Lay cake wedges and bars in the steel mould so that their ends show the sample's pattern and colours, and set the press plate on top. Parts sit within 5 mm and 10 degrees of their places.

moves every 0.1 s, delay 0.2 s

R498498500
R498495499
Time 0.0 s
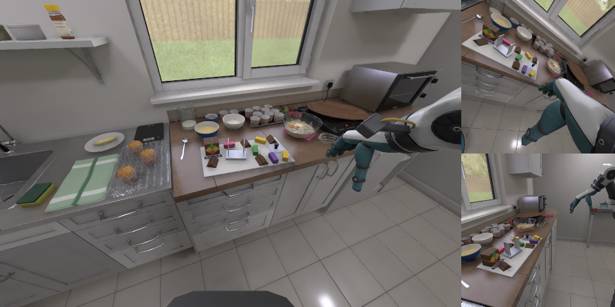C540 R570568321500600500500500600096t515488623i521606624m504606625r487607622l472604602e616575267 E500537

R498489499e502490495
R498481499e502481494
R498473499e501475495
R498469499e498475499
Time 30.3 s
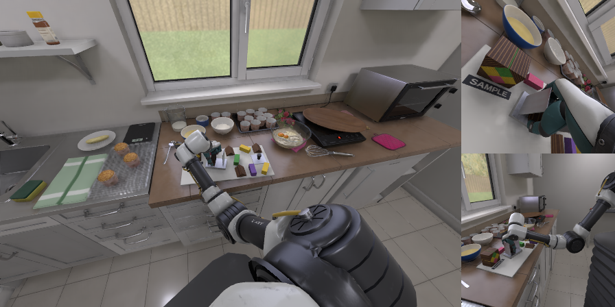C544 R477640390512599499512500599033t514513624i515580625m506543569r490541561l479540555e506622301 E460543

R495507499500500511500
hold
R498506498499500502500t502505500i501494500
hold
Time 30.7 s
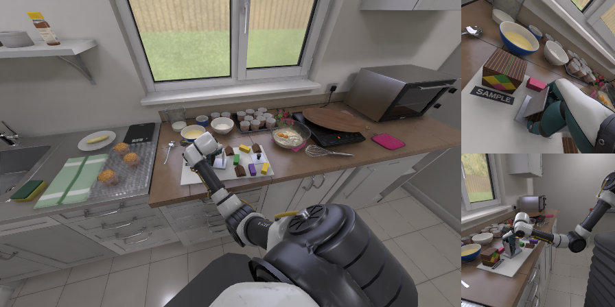C544 R474640391494600502512499599035t514512624i514581625m506543568r490541561l479540555e510624301 E460543

hold
hold
R499502499
R499500499
hold
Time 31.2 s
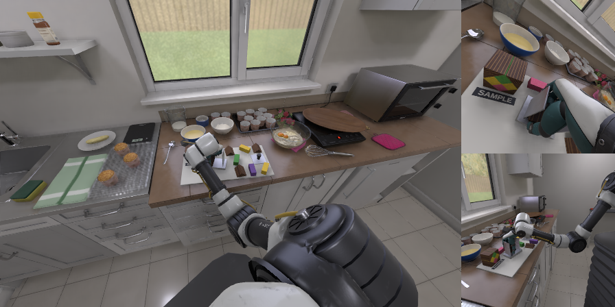C544 R474641390493600502512499599037t514511624i514582625m506543569r490541561l479540555e511624301 E460543

hold
R499498499500500500500
hold
hold
Rt503506500
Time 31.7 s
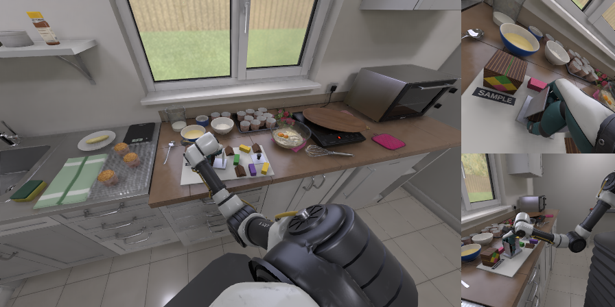C544 R474640390493600501512499599035t514512624i515581625m506543568r490541561l479540555e511624300 E460543

R500498499
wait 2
R499499499
Rt502504500i500496500
Rt501502500i500498500
Rt500499500i500501500
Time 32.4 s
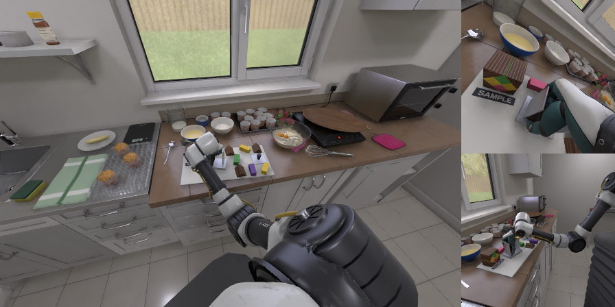C544 R475640390493600501512499599034t515513624i515580625m506543568r490541561l479540555e511624301 E460543

Rt500498500i500503500
Rt500496500i500504500
Rt500494500i500506500m500500502r500500502l500500501
Rm500500504l500500502
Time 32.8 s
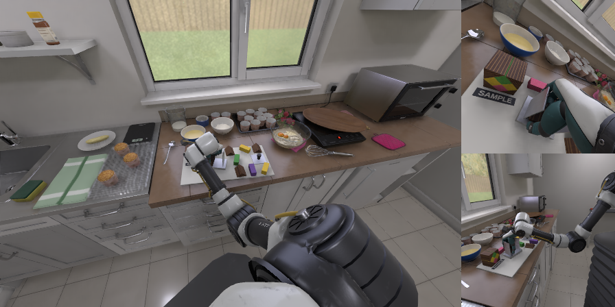C544 R474640390493600501512500599038t515510624i514583625m506543568r490541561l479540555e511624301 E460543

Ri501503500m500500504r500499503
Rm500500503r500500502l500500502
R500497498500500499500t500501500m500500502r500500502
R500496498500500497500t500501500r500500502l500500501
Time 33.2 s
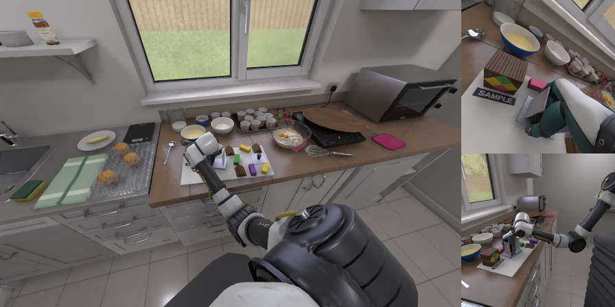C544 R474640390493600501512500599046t515505624i515588625m506543573r490540564l478540557e511624301 E460543

R500494498499500496500
R500492498499500496500l500499501
hold
R499495499
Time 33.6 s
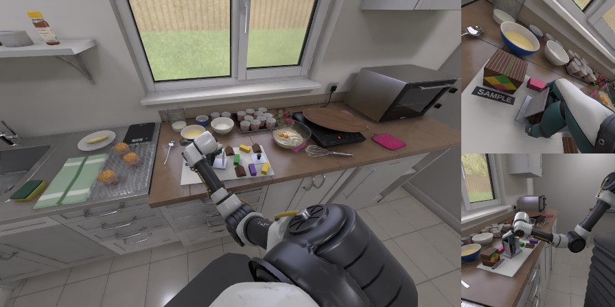C544 R475639390497600500512500599045t515506624i515588625m506543574r490540566l478540558e509623301 E460543

Rl501500501
hold
R500499498
hold
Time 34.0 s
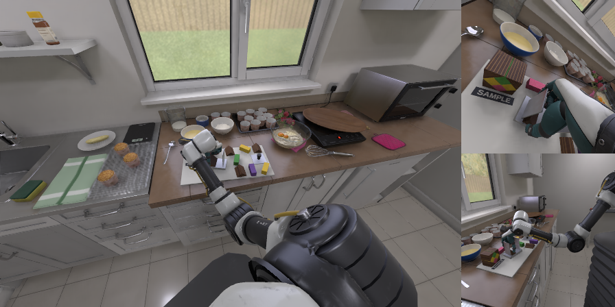C544 R475638390498600500512500599045t515506624i515588625m506543574r490540566l479539560e508623302 E460543

R500501498
R500503499501500501500
R500505499501500502500
R500505499500500502500
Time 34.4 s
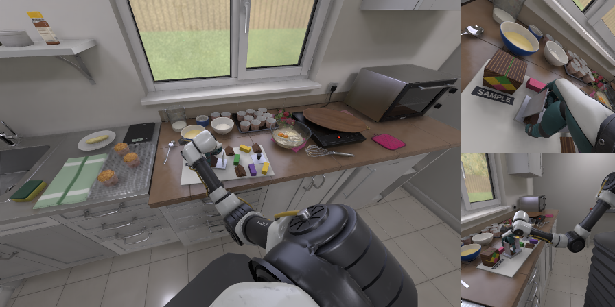C544 R475639390498600500512500599045t515506624i515588625m506543574r490540566l479539560e509623301 E460543

R500503499
R500501499500500501500
hold
hold
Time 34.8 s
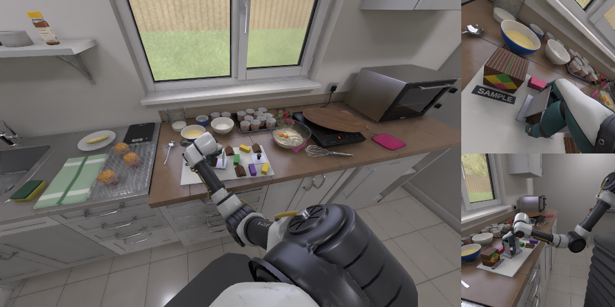C544 R475641390496600500512500599045t515506624i515588625m506543574r490540566l479539560e510624301 E460543

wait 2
Rt500504500i500495500
hold
Rt500504500i500495500
Rt500504500i500495500
Rt500499500i500499500
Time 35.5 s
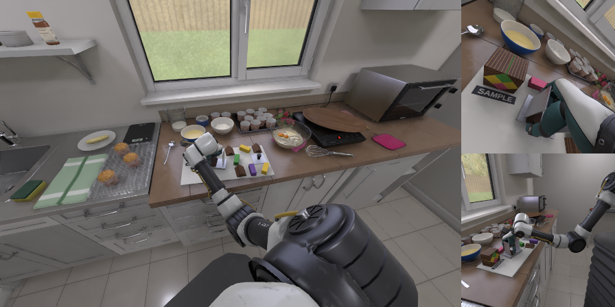C544 R475641390495600500512500599039t515509624i515584625m506543574r490540566l479539560e510624301 E460543

Rt500503500i500496500m500500499r500500499l500500499
Rm500500497r500500497l500500497
Rt501505500i500496500
Rt501505500i500496500m500500497r500500497l500500497
R499498498501500501500m500500497r500501498l500501498
R498498499501500503500i500496500r500501498
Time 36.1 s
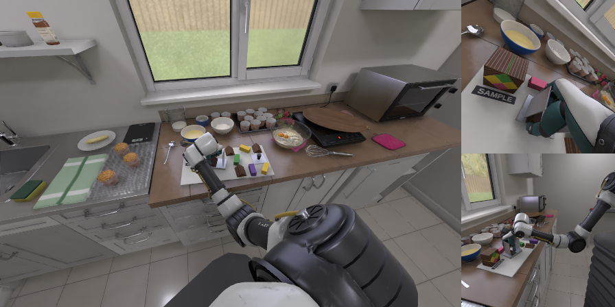C544 R475641390495600500512500599038t515510624i515582625m506543571r490540563l479539557e510624301 E460543

R497498499501500504500
R498498499500500503500
R499498498500500502500
Rt500505500i501495500
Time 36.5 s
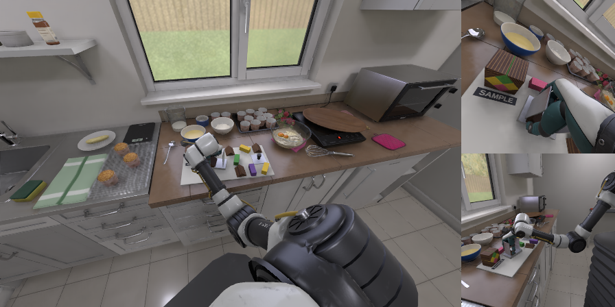C544 R474641390492600501512500599037t515511624i515581625m506543569r490541561l478540555e511624300 E460543

hold
hold
Rt500503500i500497500
Rt500501500i500499500
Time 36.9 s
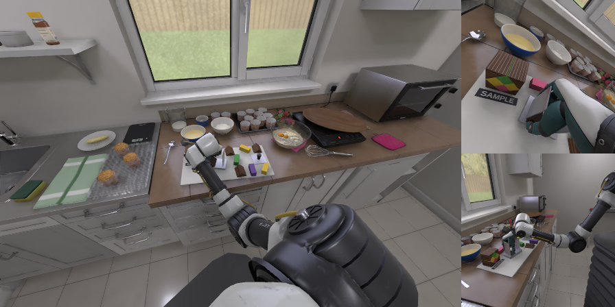C544 R474641390490600501512500599036t515511625i515581626m506543569r490541561l478540555e512624300 E460543

Rt500498500i500502500
Rt500496500i500504500
Rt500495500i500505500
Ri500505500m500500501r500500501l500500501
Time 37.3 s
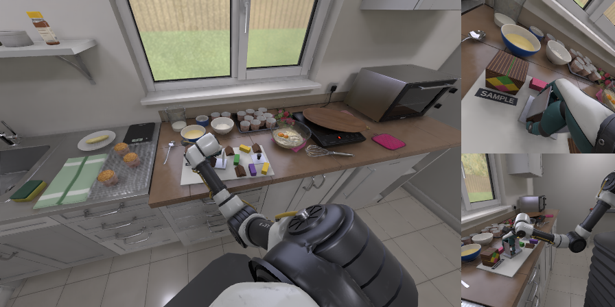C544 R474641390490600501512500599039t515509625i515582626m506543569r490541561l478540555e512624300 E460543

Rt500498500m500500503r500500502l500500502
Rm500500504
R500495499m500500504r500500502l500500502
R499488499500500498500r500500502
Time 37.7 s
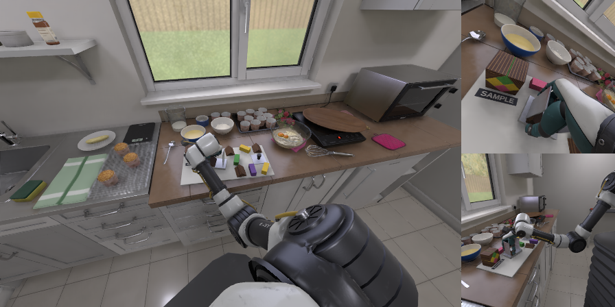C544 R474641390490600501512500599045t515506625i515587626m506543571r490541563l478540557e512624300 E460543

R499477499500500495500
R498464499499499492500r500500502l500499501
R499455499499499490500m500500501r500499501
R502451501499499488500r500499501l501499501
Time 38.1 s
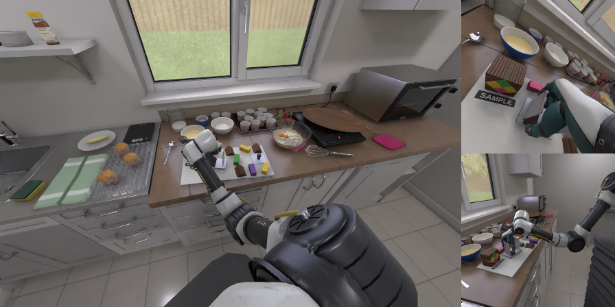C544 R474633390496600501511500599045t515506625i515587626m506543574r490541565l478540558e507622303 E460543

R511457504499499487500
R528474512499497487500
R543493519499496487500
R551505523499495487500
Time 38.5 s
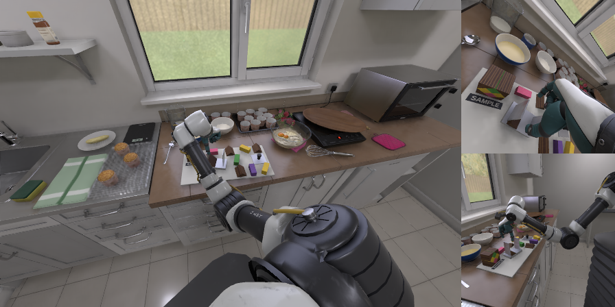C544 R479618393513599499509499600045t515506625i515587626m506543574r490540566l479539559e503614311 E460543

R552508523499495488500
R551509522500495489500
R550509522500495489500
R550510522500495488500
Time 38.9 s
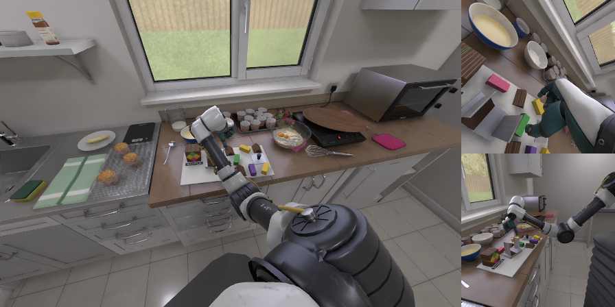C544 R500621402529596499502500600045t515506625i515587626m506543574r490540566l479539559e517614317 E460543

R551509523501495488500
R550510522501495488500
R549512521501495488500
R545516519502494486500
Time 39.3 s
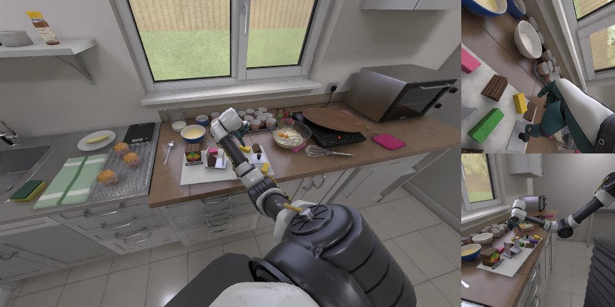C544 R521626412545589502495500600045t515506625i515587626m506543574r490540566l479539559e531612320 E460543

R536519515502494485500
R521519508502495487500
R507514502502496490500
R500507499
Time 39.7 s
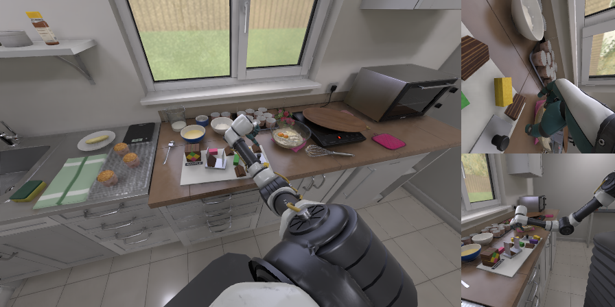C544 R536633419560580507488500599045t515506625i515587626m506543574r490540566l479539559e538613320 E460543

hold
hold
R501504498
R502510498500501500500
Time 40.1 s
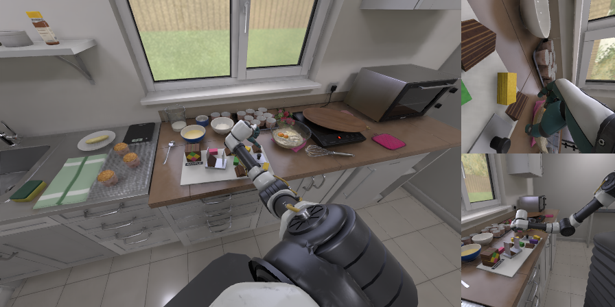C544 R537635419564576509486500599045t515506625i515587626m506543574r490540566l479539559e538614318 E460543

R501516498
R500519498
R500517498
R500512498
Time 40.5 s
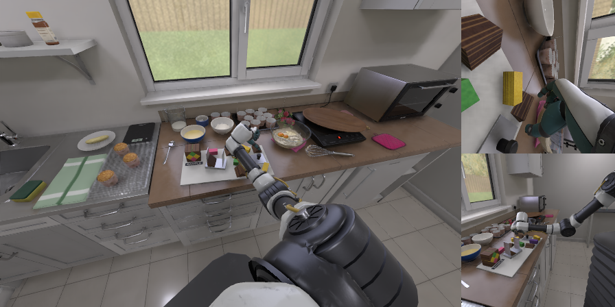C544 R537641419564577508487500599045t515506625i515587626m506543574r490540566l479539559e537615317 E460543

hold
hold
R499498499
hold
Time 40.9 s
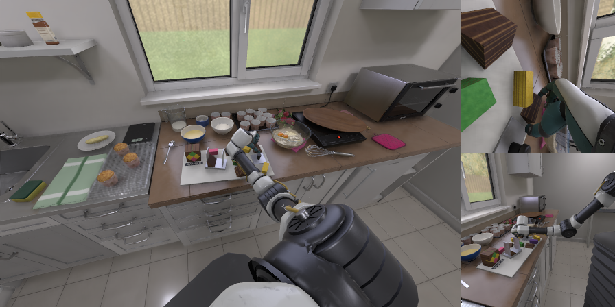C544 R537645419564576509487500599045t515506625i515587626m506543574r490540566l479539559e537616316 E460543

hold
Rt500504500i500496500
hold
Ri500496500
Rt500503500i500496500
Rt500503500i500496500
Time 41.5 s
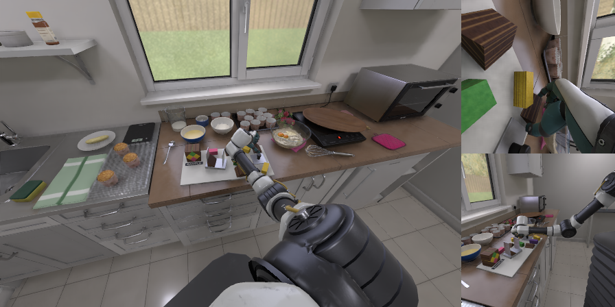C544 R537645419564577509487500599040t515509625i515584626m506543574r490540566l479539559e537616316 E460543

Rt500501500i500499500
Rt500503500i500497500m500500498r500500498l500500499
Rm500500497r500500497l500500498
Rt500504500i500496500m500500497l500500497
Rm500500497r500500497
R501495499500500502500m500500497r500501498l500501498
R501491499500501506500i500496500
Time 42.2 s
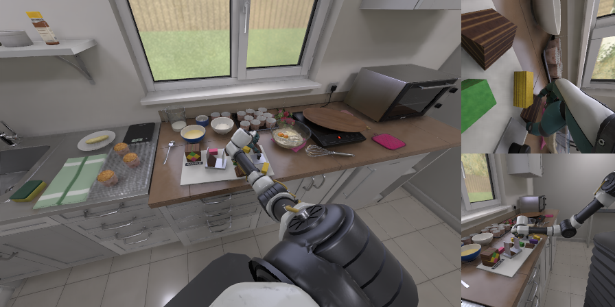C544 R537645419564577509487500599038t515510625i515582626m506543571r490540563l479539557e537616316 E460543

R501485499499502510500t500504500r499501499
R500479498498503515500
R498475496498503518500
R495474494498503519500
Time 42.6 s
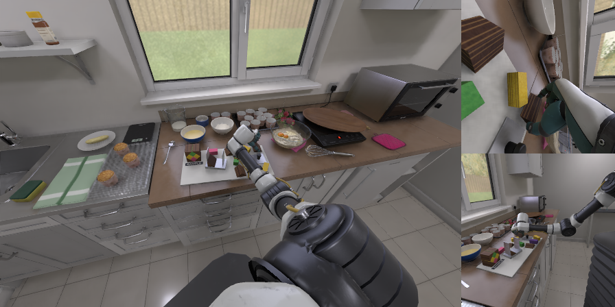C544 R537642419556582507488500599037t515510625i515581626m506543569r490541561l478540555e539615317 E460543

R491475492498503519500
R487476490499504519500
R481477486499504520500
R474478482499503520500t500504500i500496500
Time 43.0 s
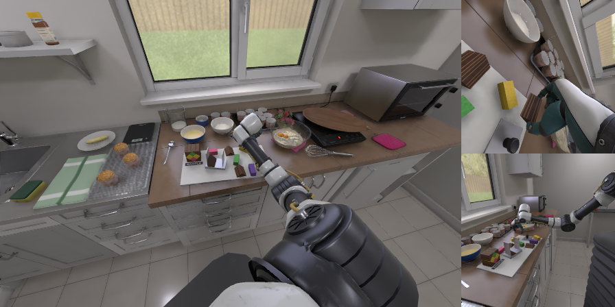C544 R533632416530595502493500600036t515511625i515581626m506543569r490541561l478540555e550609320 E460543

R469480479499503519500
R466481477499503519500
R464481476499503520500t501505499i501496499
R464481475499503520500
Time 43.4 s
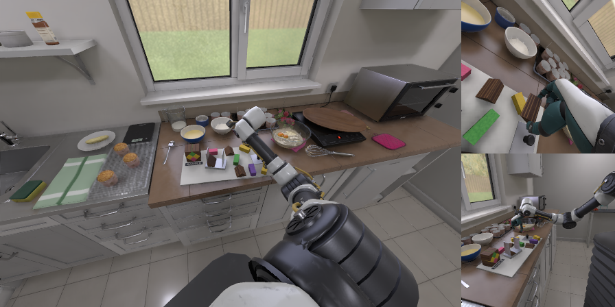C544 R520625409504600501498499600036t515511625i515580626m506543569r490541561l478540555e557607319 E460543

R464481475500504519500
R464482476500504519500
R464483476500503520500
R465484477501503520500
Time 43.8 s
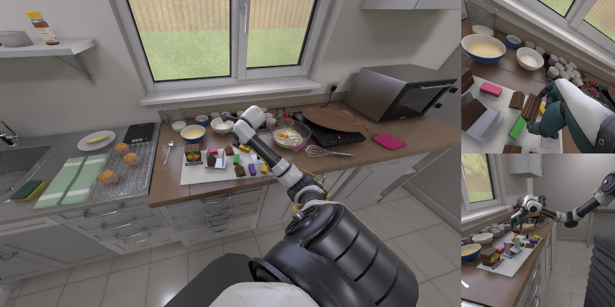C544 R505618399477597501503500600035t515512624i516580625m506543569r490541561l478540555e561607317 E460543

R468488479501503520500
R473492482501503519500
R479498485501503519500
R486504489502503519500
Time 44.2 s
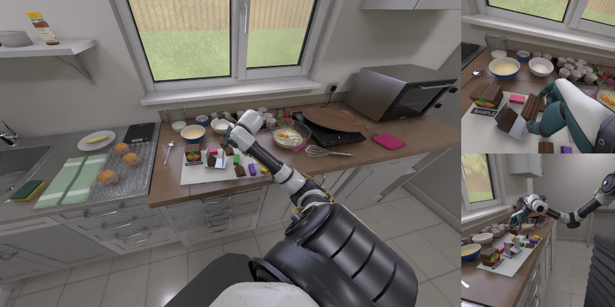C544 R491613391452588504508500600034t515512624i516580625m506543569r490541561l478540555e564609314 E460543

R492508493502503517500
R497508496501502513500t500504500i500495500
R499506498501501509500
R499503499
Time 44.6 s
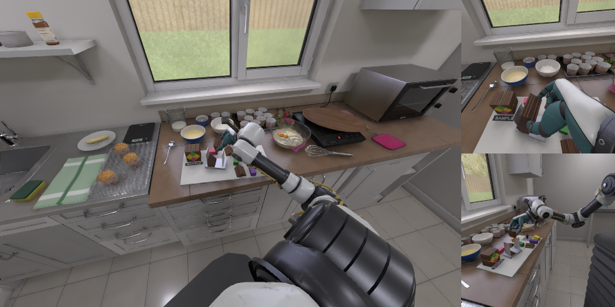C544 R487615389435576508512500599034t515513624i516580625m506543569r490541561l478540555e570609309 E460543

hold
hold
hold
hold
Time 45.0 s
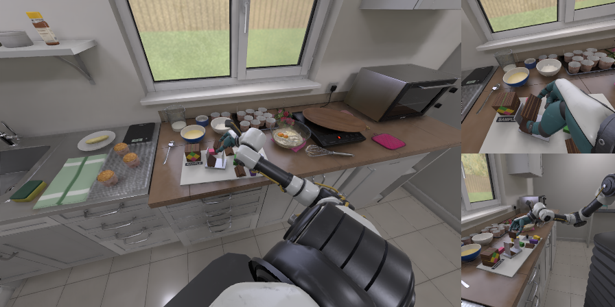C544 R487616389431572509512500599034t515512624i515579625m506543569r490541561l478540555e573608307 E460543

R499498500
hold
hold
R498499499
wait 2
R499506499
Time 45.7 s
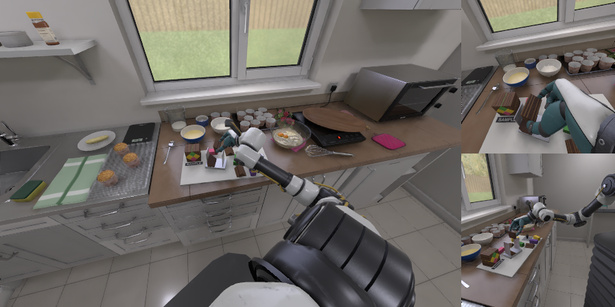C544 R486616389431572508512500599034t515513624i515579625m506543569r490541561l478540555e573609307 E460543

R499515499
R499527499
R499533500
R499537499
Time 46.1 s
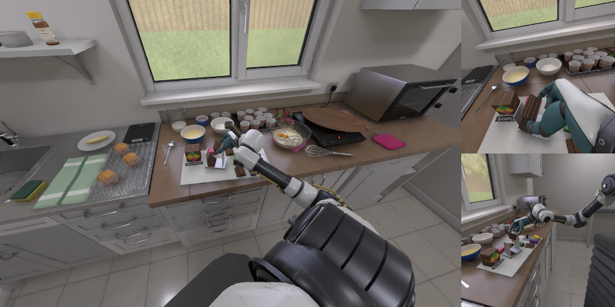C544 R486621389431572508512500599034t515513624i515579625m506543569r490541561l478540555e571612304 E460543

R499535499
R499528499
R500519500500500498500
R500510499499500493500
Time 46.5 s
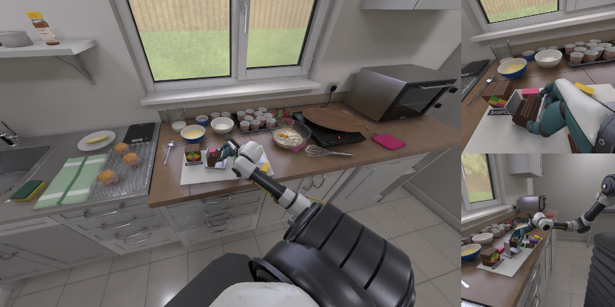C544 R486634389431572508512500599034t515513624i515579625m506543569r490541561l478540555e567618298 E460543

R500503499499501488500
R500500500498501484500
R500502500498500483500
R500504499498500485500
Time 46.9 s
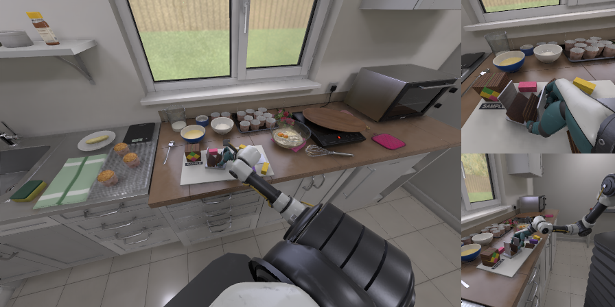C544 R487640389439579508513500599034t515513624i515579625m506543569r490541561l478540555e559622297 E460543

R500506499499500489500
R500503499499500494500
hold
hold
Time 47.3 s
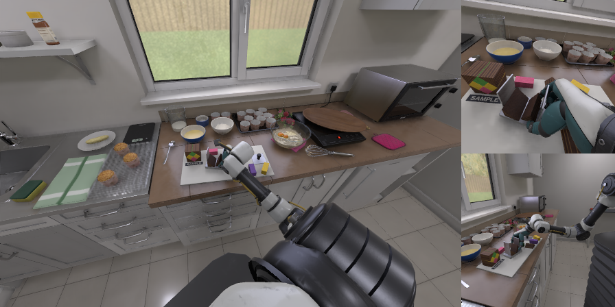C544 R488642389455589506512500599034t515513624i515579625m506543569r490541561l478540555e551625298 E460543

hold
R499499499t500502500i500498500
Rt500501500i500499500
Rt500498500i500502500
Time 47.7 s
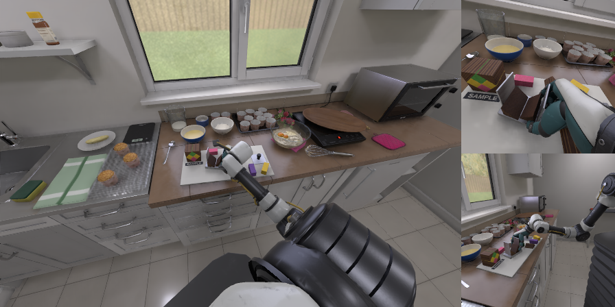C544 R488642389455589505512500599034t515513624i515579625m506543569r490541561l478540555e551625298 E460543

Rt500496500i500504500
Rt500492500i500509500m500500501r500500501l500500501
Rt500494500i500507500m500500503r500500502l500499502
Rt500497500m500500504l501499503
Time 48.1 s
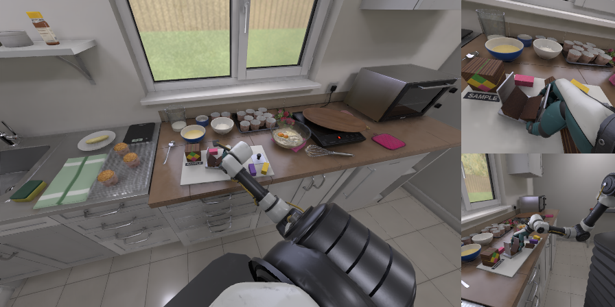C544 R488643389455589505512500599040t515508624i515584625m506543569r490541561l478540556e551625298 E460543

Rm500500504r500500502
R499494499t500501500r500500502
R499488499r500500502l500500501
R500478499l500500501
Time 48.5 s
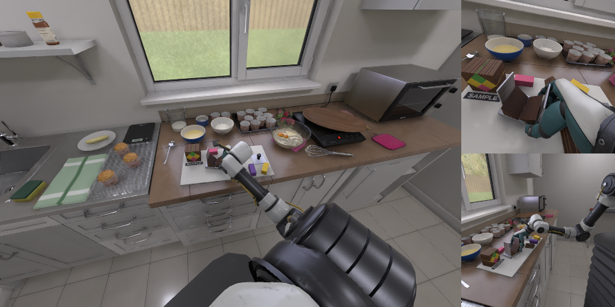C544 R488643389455589505512500599045t515505624i515588625m506543573r490541564l479539558e551625298 E460543

R500468499r500500501
R499461499
R499458499
R499464499
